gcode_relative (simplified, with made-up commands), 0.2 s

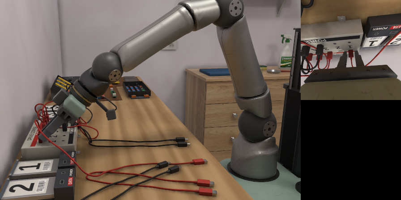R 667 113 63, 71 2 -71, -2 100 0, 24. Camera 538 867 335, -17 -95 -25, -99 17 0

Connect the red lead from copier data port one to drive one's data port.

G91 G1 X-2.2 Y-0.2 Z7.8 A-0.2 B1.3 C0.1 S29.8
